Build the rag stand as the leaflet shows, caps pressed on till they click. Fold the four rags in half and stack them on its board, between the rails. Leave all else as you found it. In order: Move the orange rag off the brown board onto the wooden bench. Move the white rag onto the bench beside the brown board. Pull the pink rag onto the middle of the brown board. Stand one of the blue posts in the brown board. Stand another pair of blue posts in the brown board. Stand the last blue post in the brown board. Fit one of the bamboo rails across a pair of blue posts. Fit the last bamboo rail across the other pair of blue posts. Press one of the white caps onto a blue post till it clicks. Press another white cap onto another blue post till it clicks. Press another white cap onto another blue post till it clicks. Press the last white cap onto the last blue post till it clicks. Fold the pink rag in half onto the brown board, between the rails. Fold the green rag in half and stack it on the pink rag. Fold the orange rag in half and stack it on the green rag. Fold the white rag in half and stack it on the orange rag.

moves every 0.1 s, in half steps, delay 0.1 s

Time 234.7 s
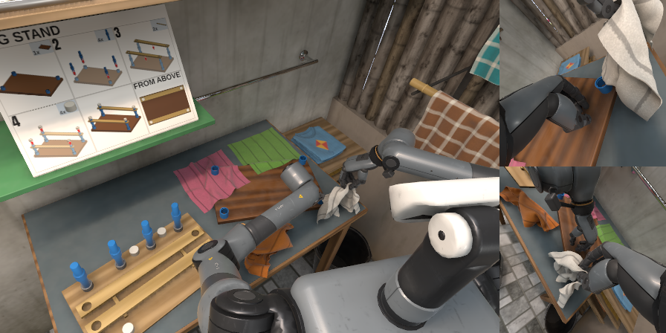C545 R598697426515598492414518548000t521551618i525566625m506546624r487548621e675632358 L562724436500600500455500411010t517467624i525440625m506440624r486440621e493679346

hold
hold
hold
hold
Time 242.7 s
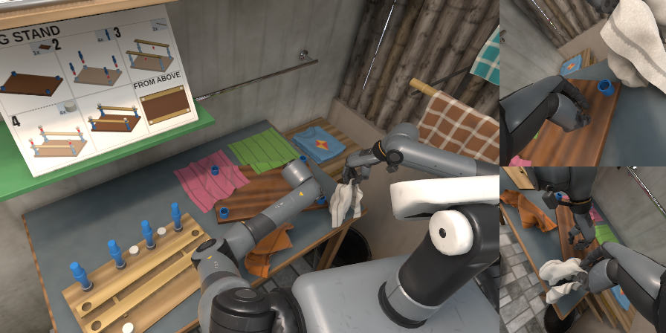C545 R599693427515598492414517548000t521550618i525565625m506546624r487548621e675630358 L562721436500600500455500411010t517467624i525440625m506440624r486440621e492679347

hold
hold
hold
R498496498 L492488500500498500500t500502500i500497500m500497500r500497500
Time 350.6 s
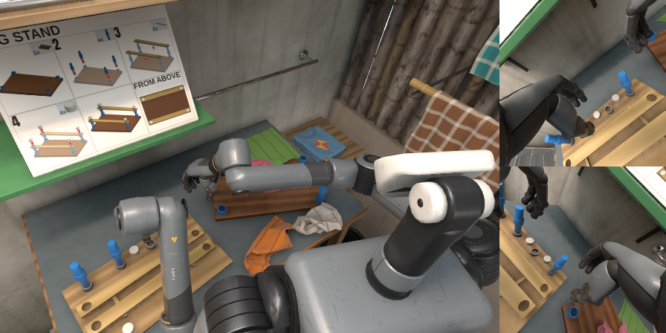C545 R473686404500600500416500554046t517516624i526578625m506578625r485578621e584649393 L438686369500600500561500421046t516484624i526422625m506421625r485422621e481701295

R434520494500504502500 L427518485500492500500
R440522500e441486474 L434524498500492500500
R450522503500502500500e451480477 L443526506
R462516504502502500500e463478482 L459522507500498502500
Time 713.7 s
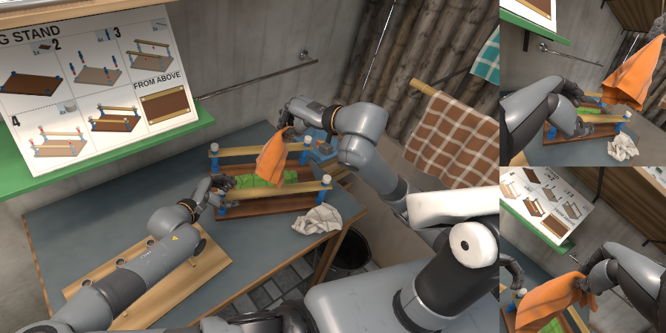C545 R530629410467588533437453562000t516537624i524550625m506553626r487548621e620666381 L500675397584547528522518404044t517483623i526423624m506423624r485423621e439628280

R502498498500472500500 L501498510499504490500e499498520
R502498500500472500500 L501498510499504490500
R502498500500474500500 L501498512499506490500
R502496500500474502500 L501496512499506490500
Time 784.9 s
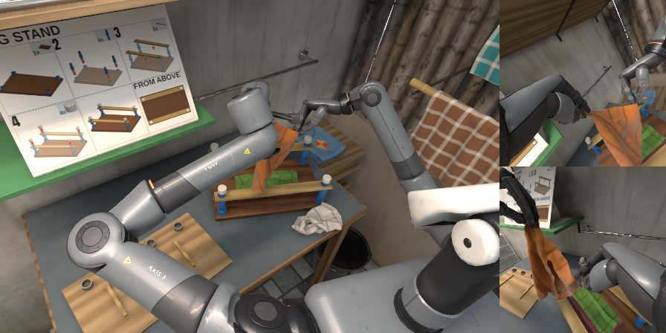C545 R547653439448572454428493569000t515542623i524549624m506549626r487548621e631666379 L517626423512590541500541409000t512453622i524450624m506446628r487452621e447626324

R489518489481478515500 L520490469504504496500
R487518489483478515500 L520488471504504496500
R489516491485480513500 L518490475504506496500
R490514493487484511500 L515492477504504496500
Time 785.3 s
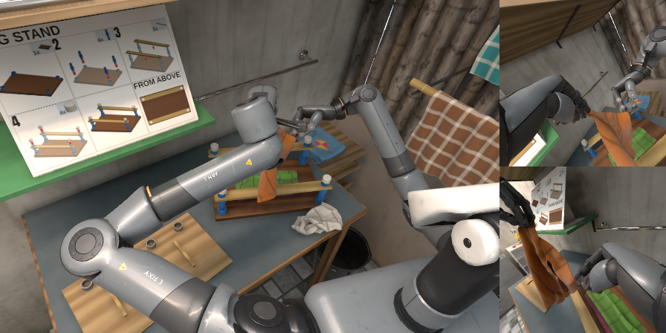C545 R545656436450559436418492557000t515542623i524549624m506549626r487548621e626666380 L521624417516589544498545411000t512453622i524450624m506446628r487452621e446626321

R492510494490488507500 L511494481502504496500
R494506494494492506500 L507496488502502498500
R496504496496496504500 L504496494
hold
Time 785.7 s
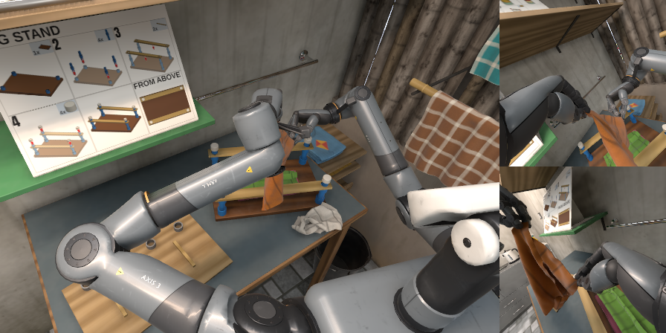C545 R543658434453550427414491549000t515542623i524549624m506550626r487548621e622666381 L524622413519587546496547412000t512453622i524450624m506446628r487452621e445626319

hold
hold
hold
hold
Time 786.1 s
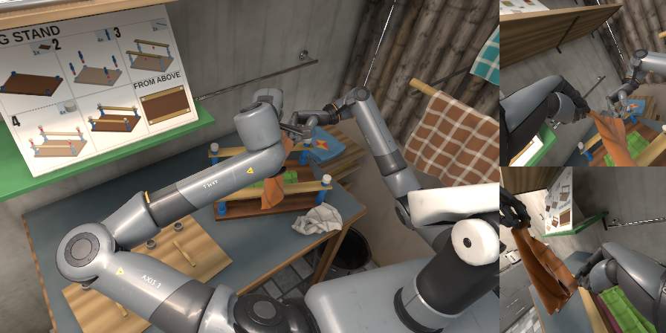C545 R543658434453549427413491549000t515542623i524549624m506550626r487548621e621666381 L524622413519587546496547412000t512453622i524450624m506446628r487452621e445626319

hold
hold
hold
hold
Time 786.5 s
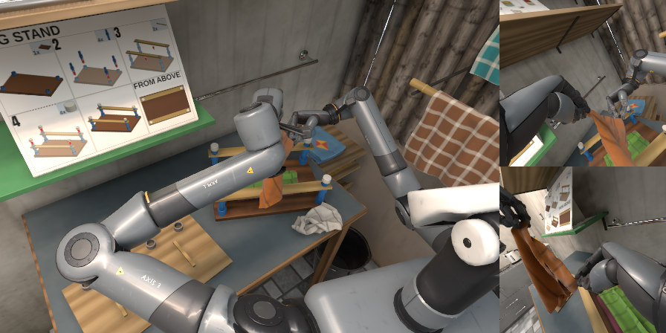C545 R543658434453550427413491549000t515542623i524549624m506550626r487548621e621666381 L524622413519587546496547412000t512453622i524450624m506446628r487452621e445626319

hold
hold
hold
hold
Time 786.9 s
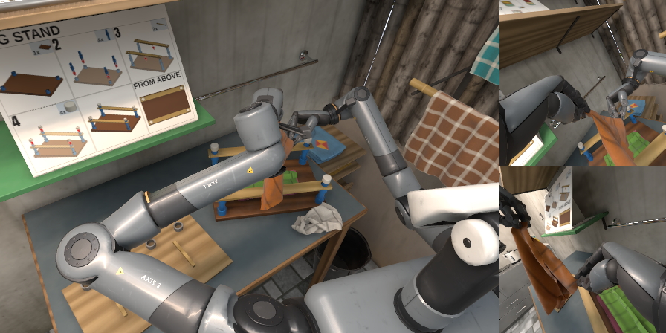C545 R543658434453550427413491549000t515542623i524549624m506550626r487548621e621666381 L524622413519587546496547412000t512453622i524450624m506446628r487452621e445626319

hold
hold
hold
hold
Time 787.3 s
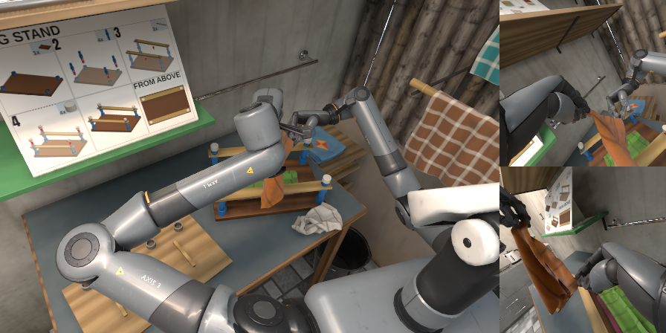C545 R543658434453550427413491549000t515542623i524549624m506550626r487548621e621666381 L524622413519587546496547412000t512453622i524450624m506446628r487452621e445626319

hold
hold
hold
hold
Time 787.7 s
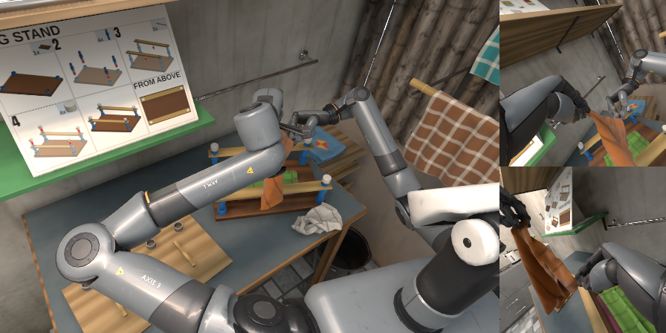C545 R543658434453550427413491549000t515542623i524549624m506550626r487548621e621666381 L524622413519587546496547412000t512453622i524450624m506446628r487452621e445626319

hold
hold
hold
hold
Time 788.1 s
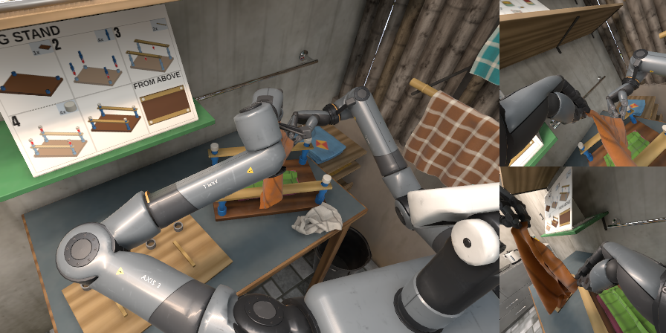C545 R543658434453550427413491549000t515542623i524549624m506550626r487548621e621666381 L524622413519587546496547412000t512453622i524450624m506446628r487452621e445626319

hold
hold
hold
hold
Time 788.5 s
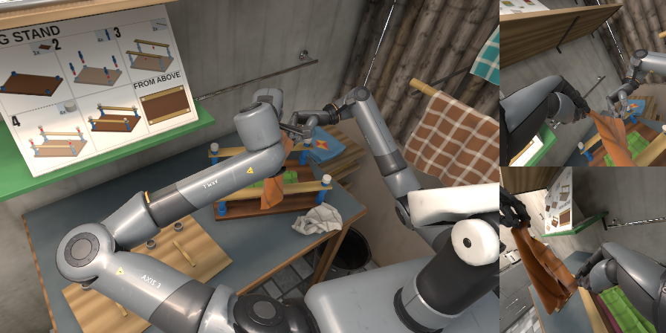C545 R543658434453550427413491549000t515542623i524549624m506550626r487548621e621666381 L524622413519587546496547412000t512453622i524450624m506446628r487452621e445626319

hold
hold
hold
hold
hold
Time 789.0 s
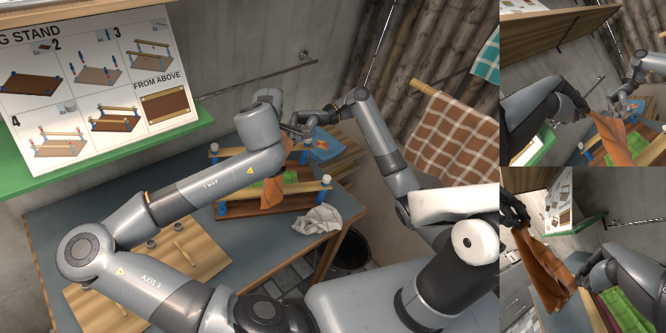C545 R543658434453550427413491549000t515542623i524549624m506550626r487548621e621666381 L524622413519587546496547412000t512453622i524450624m506446628r487452621e445626319

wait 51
Rt506526487i499484492m500490494r500501500
Rt504511495i500499499m500501498r499508501
Rt502490500i501514501m500515500r498518501
Rt502480501i502520501m500518500r498520500
Rt502476501i502519500m500521500
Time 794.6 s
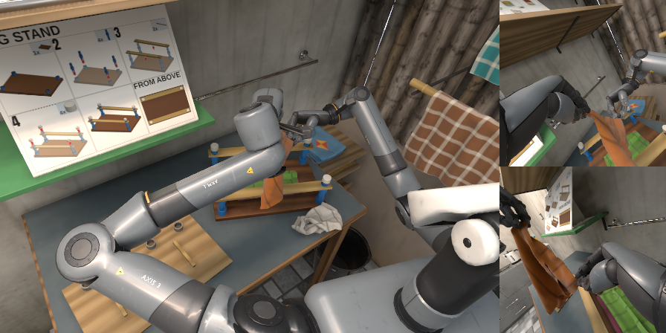C545 R543658434453550427413491549000t515542622i524553625m506554625r487556622e621666381 L524622413519587546496547412000t512453622i524450624m506446628r487452621e445626319

Rt500485500i501513499m500512499r499509499
Rt500494500m500505499r500505500
Rt500499500i500502500
hold
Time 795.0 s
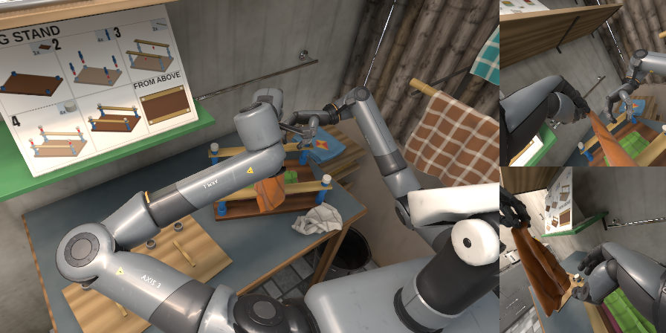C545 R543658434453549427413491549037t517520623i526573624m506573624r485572621e621666381 L524622413519587546496547412000t512453622i524450624m506446628r487452621e445626319

Rt500501500r500501500
hold
hold
hold
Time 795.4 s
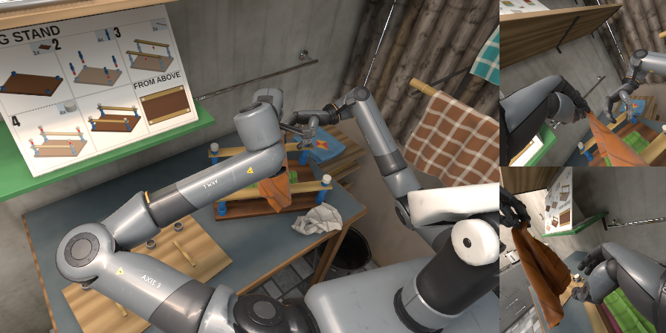C545 R543658434453549427413491549036t517520624i526573625m506573624r485573621e621666381 L524622413519587546496547412000t512453622i524450624m506446628r487452621e445626319

hold
hold
hold
hold
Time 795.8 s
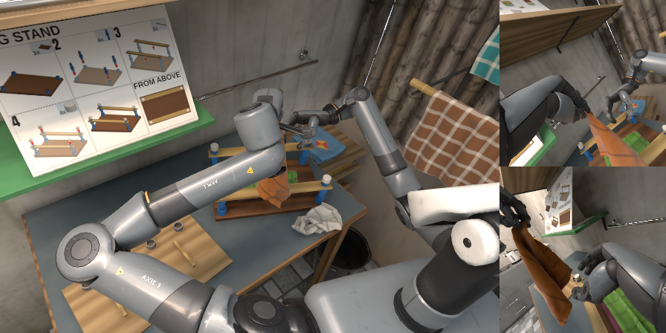C545 R543658434453549427413491549036t517521624i526573625m506573624r485573621e621666381 L524622413519587546496547412000t512453622i524450624m506446628r487452621e445626319

hold
R500504504496496500500
R498512506492492501500
R496518508488488503500 L500500500
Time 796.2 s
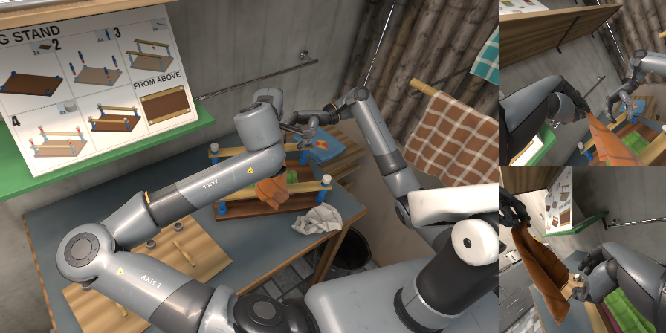C545 R543659435454549426413492548036t517521624i526573625m506573624r485573621e621665381 L524622413519587546496547412000t512453622i524450624m506446628r487452621e445626319

R493522510486486503500
R494520508486486503500
R494518506488488503500
R496514504490492501500
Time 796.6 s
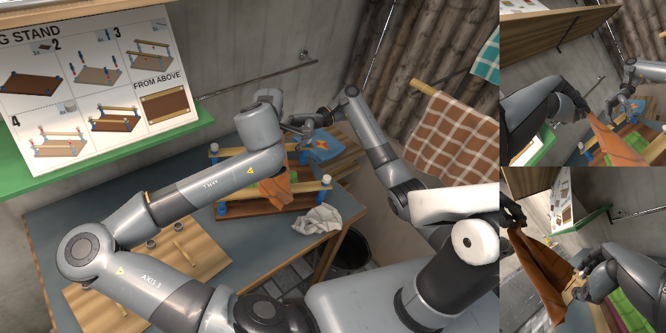C545 R542663436461539417409494540036t517521624i526573625m506573624r485573621e614659385 L524622413519587546497547412000t512453622i524450624m506446628r487452621e445626319

R496508502494494500500
R500504502498496500500
hold
R500500500
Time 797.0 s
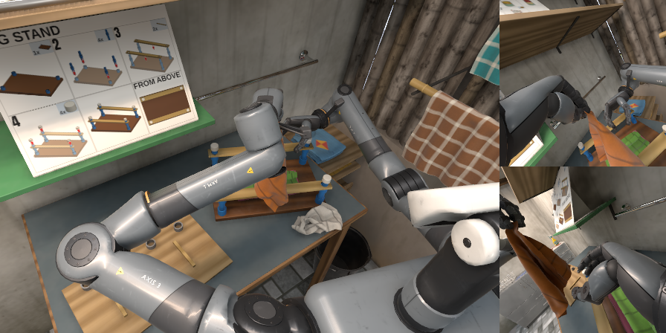C545 R542665437465535413407495536036t517521624i526573625m506573624r485573621e609653387 L524622413519587546496547412000t512453622i524450624m506446628r487452621e445626319

hold
hold
hold
hold
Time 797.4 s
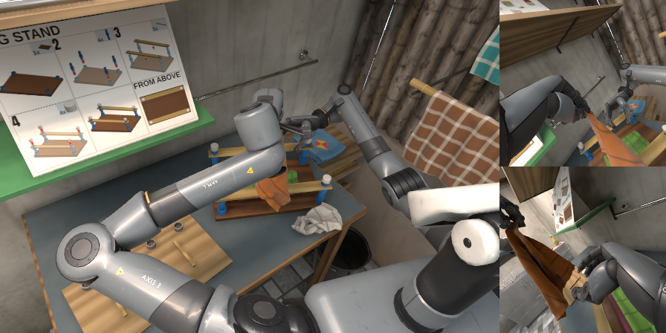C545 R542665437465535413407495536036t517521624i526573625m506573624r485573621e609653387 L524622413519587546496547412000t512453622i524450624m506446628r487452621e445626319

hold
hold
hold
hold
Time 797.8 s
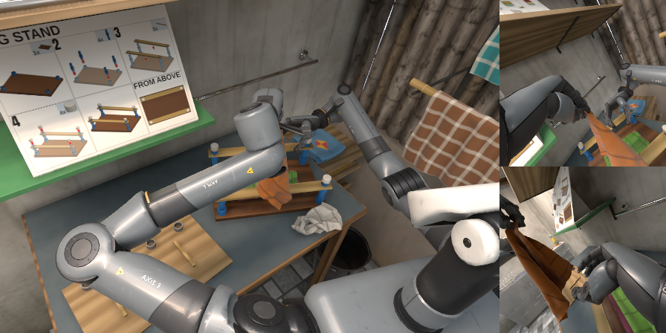C545 R541665437465535413407495536036t517521624i526573625m506573624r485573621e609653387 L524622413519587546496547412000t512453622i524450624m506446628r487452621e445626319

hold
hold
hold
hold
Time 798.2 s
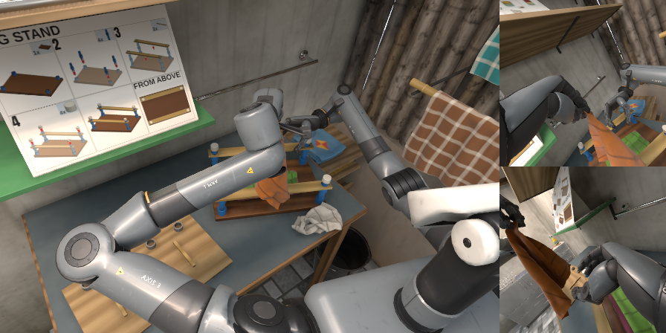C545 R541665437465535413407495536036t517521624i526573625m506573624r485573621e609653387 L524622413519587546496547412000t512453622i524450624m506446628r487452621e445626319

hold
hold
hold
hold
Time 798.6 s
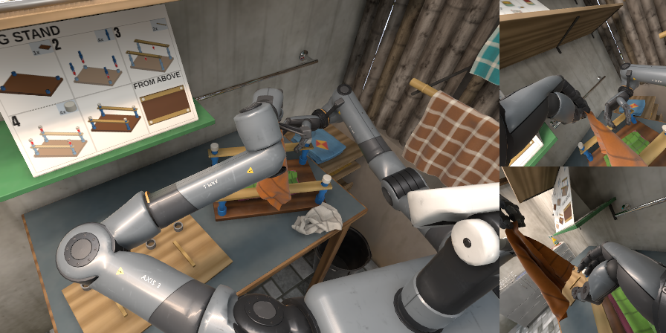C545 R542665437465535413407495536036t517521624i526573625m506573624r485573621e609653387 L524622413519587546496547412000t512453622i524450624m506446628r487452621e445626319

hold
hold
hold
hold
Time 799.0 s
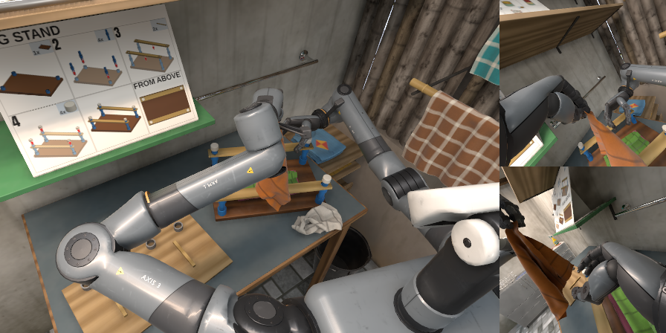C545 R542665437465535413407495536036t517521624i526573625m506573624r485573621e609653387 L524622413519587546496547412000t512453622i524450624m506446628r487452621e445626319

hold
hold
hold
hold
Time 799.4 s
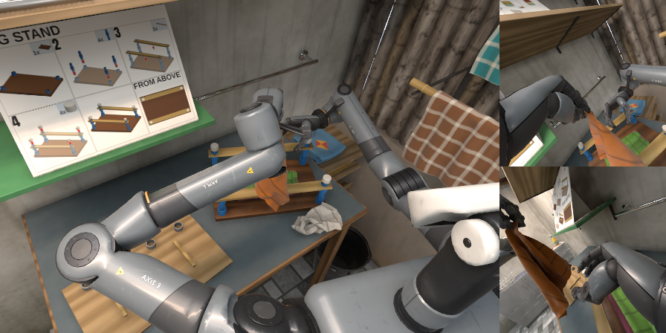C545 R542665437465535413407495536036t517521624i526573625m506573624r485573621e609653387 L524622413519587546496547412000t512453622i524450624m506446628r487452621e445626319

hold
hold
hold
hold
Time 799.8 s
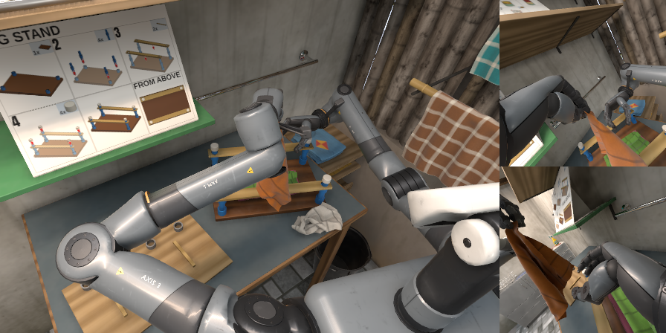C545 R541665437465535413407495536036t517521624i526573625m506573624r485573621e609653387 L524622413519587546496547412000t512453622i524450624m506446628r487452621e445626319

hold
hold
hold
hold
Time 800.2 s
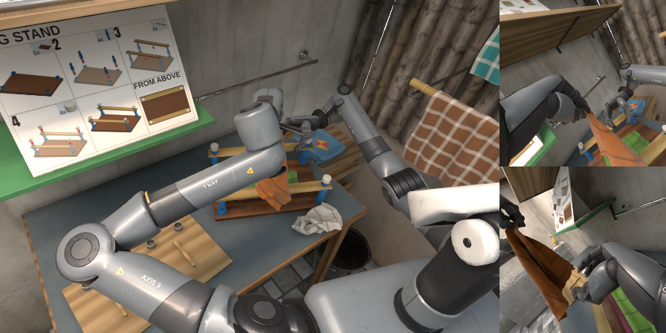C545 R541665437465535413407495536036t517521624i526573625m506573624r485573621e609653387 L524622413519587546496547412000t512453622i524450624m506446628r487452621e445626319

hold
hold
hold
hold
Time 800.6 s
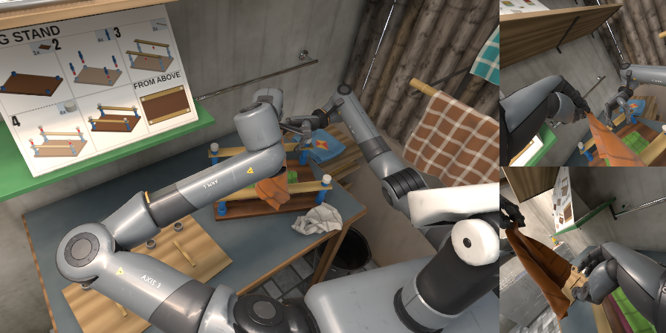C545 R541665437465535413407495536036t517521624i526573625m506573624r485573621e609653387 L524622413519587546496547412000t512453622i524450624m506446628r487452621e445626319

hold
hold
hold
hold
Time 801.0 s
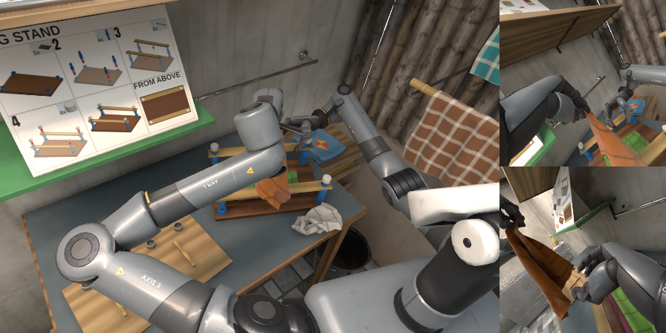C545 R541665437465535413407495536036t517521624i526573625m506573624r485573621e609653387 L524622413519587546496547412000t512453622i524450624m506446628r487452621e445626319

R500500498 L502500498500506504500
R500502498498500500500 L502500494500510508500
R502502496 L502500492501514514500
R500502494 L505502490501520518500
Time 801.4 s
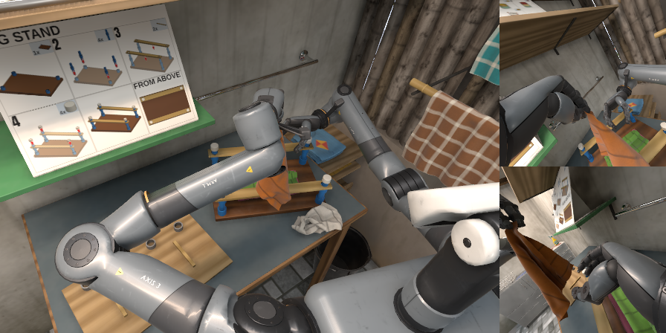C545 R542665437465534413407495536036t517521624i526573625m506573624r485573621e609653386 L525622412518588545492547412000t512453622i524450624m506446628r487452621e445626319

R502504496500498502500 L507502490501522520500
R500504496 L507502490501522520500
R500504496 L507502490501522520500e499480492
R500504496498500500500 L505502490501522520500
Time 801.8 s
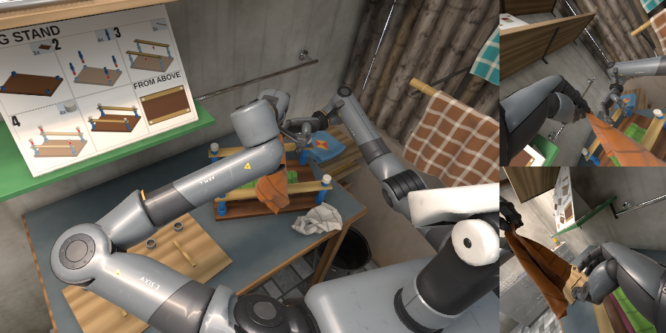C545 R542666436465534412406495535036t517521624i526573625m506573624r485573621e610654386 L526623410512589543471545415000t511453622i524450624m506446628r487452621e444624318

R502504496 L505500488501522520500
R502504494498498500500 L507502488501522520500
R502504494 L507502490501522520500
R500504496 L507502490501522520500
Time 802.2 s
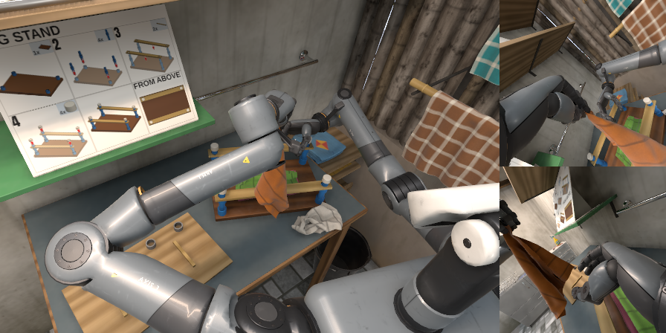C545 R542667435466533412406495535036t517521624i526573625m506573624r485573621e610656386 L527623408505590542451539422000t511452622i524451624m506446628r487452621e444620316

R500504496498500502500 L507502488499522520500
R500502496498498502500 L507502488499520520500
R502504496 L505500490501520520500
R502504496 L505502490501522520500t509475487
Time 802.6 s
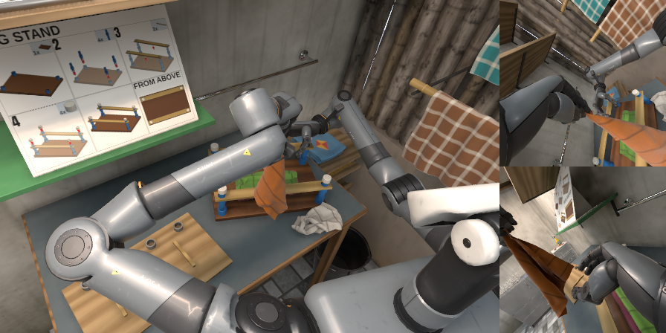C545 R542668434466531411406495534036t517521624i526573625m506573624r485573621e610657385 L528624406498591542434530431000t511451622i524451624m506445628r487452621e445618317

R502504496 L505502490501520518500
R500502496 L504502492501516516500
R500502496498498500500 L504500494499512512500
R500502498 L502500494500508508500
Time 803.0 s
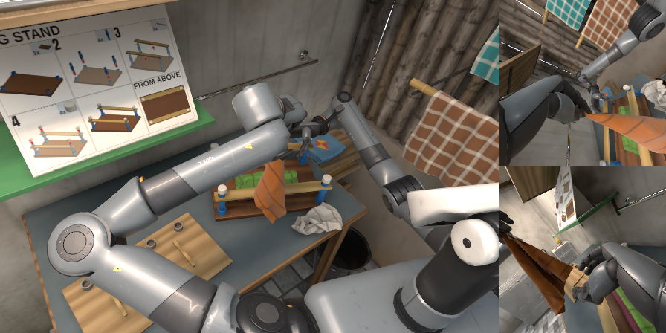C545 R542668433467531411406495534036t517521624i526573625m506573624r485573621e611658385 L528624404491590544421521442000t511451621i524451624m506445628r487452621e446617319

R500500500500500502500
hold
L500500500500500500500
hold
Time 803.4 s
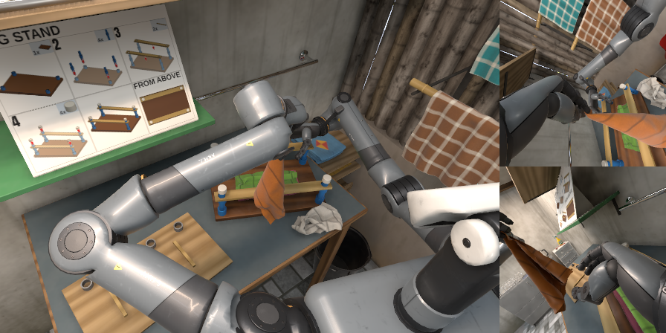C545 R542668433467530411406494533036t517521624i526573625m506573624r485573621e611658385 L529624403490589544418517445000t511451621i524451624m506445628r487452621e446616319

hold
hold
hold
hold
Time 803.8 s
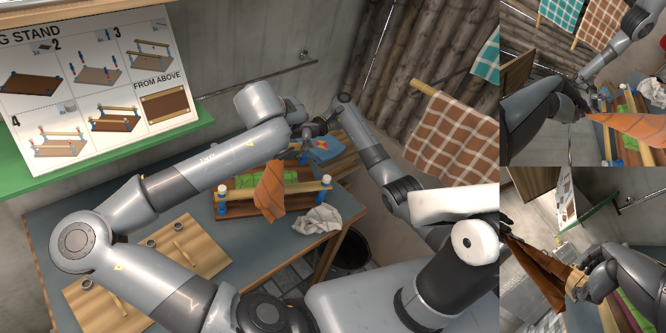C545 R543668433467530411406494533036t517521624i526573625m506573624r485573621e611658385 L529624403490589544418517445000t511451621i524451624m506445628r487452621e446616319

hold
hold
hold
L502498498500508500500
R498498498502498498500 L502498496500514498500
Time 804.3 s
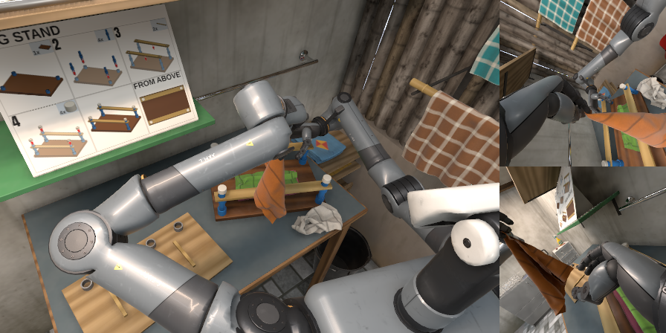C545 R543668433467530411406494533036t517521624i526573625m506573624r485573621e611658385 L529624403490589544418517446000t511451621i524451624m506445628r487452621e446616319

R496498496 L502498496498522498500
R494498496504498498500 L502500496498528498500
R494498498504498498500 L504500496498530498500
R496496498504496498500 L504500496498530498500
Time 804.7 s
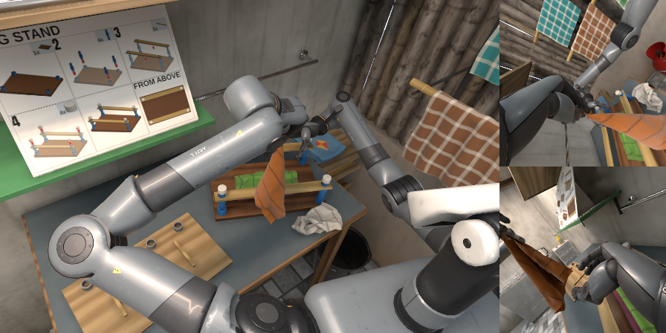C545 R542668432469533411405495531036t517521624i526573625m506573624r485573621e610658385 L530624402501590544409518464000t511451621i524451624m506445628r487452621e445619319

R496496498504496498500 L504500494496530496500
R494496498504498498500 L504498496496530496500e503508510
R496496496504498498500 L504500496498526498500
R498498496 L504500496498522498500
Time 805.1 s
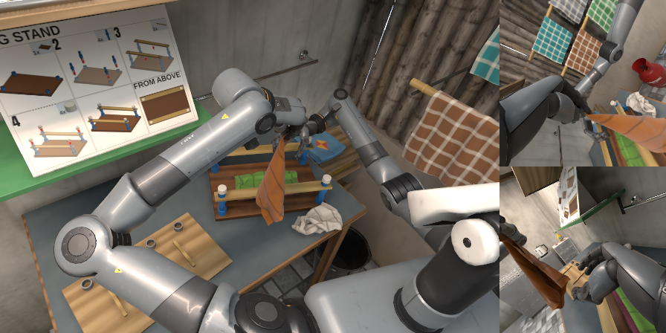C545 R541667432471536411405495529036t517521624i526573625m506573624r485573621e609656385 L531624402511590541404520482000t511451621i524452623m506445628r487452621e446621321

R498498498502498500500 L502500498498518498500
R498498500502498500500 L502498498498512500500
L500498500500506500500
L500500500500502500500
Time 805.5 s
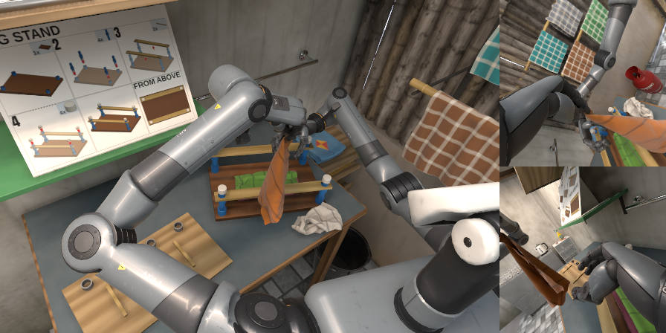C545 R540667431472537411404495528036t517521624i526573625m506573624r485573621e609656385 L532624401517591539402521493000t511451621i524452623m506445628r487452621e447623323

hold
L502500498
hold
hold
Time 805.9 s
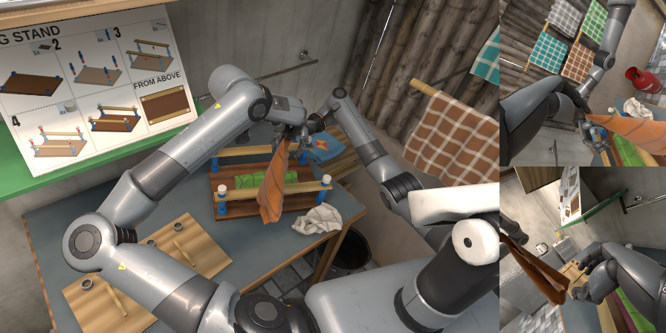C545 R540667431472537411404495528036t517521624i526573625m506573624r485573621e609656385 L532624401517591539402521494000t511451621i524452623m506445628r487452621e447623323

hold
hold
hold
hold
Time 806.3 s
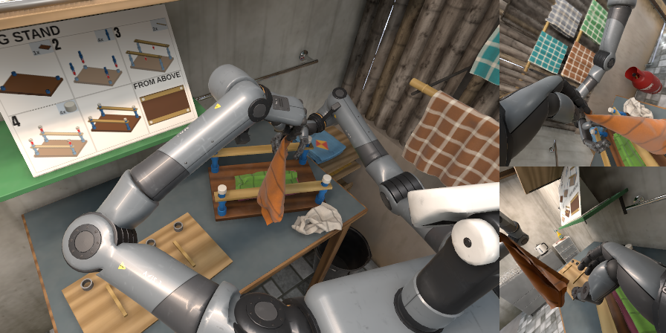C545 R540667431472537411404495528036t517521624i526573625m506573624r485573621e609656385 L532624401517591539402521494000t511451621i524452623m506445628r487452621e447623323

hold
hold
hold
hold
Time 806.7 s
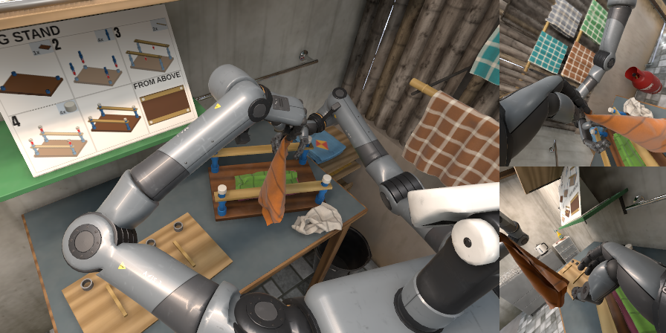C545 R540667431472537411404495528036t517521624i526573625m506573624r485573621e609656385 L532624401517591539402521494000t511451621i524452623m506445628r487452621e447623323

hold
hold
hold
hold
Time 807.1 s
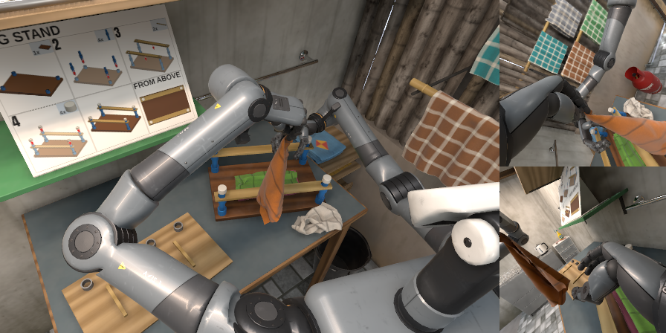C545 R540667431472537411404495528036t517521624i526573625m506573624r485573621e609656385 L532624401517591539402521494000t511451621i524452623m506445628r487452621e447623323

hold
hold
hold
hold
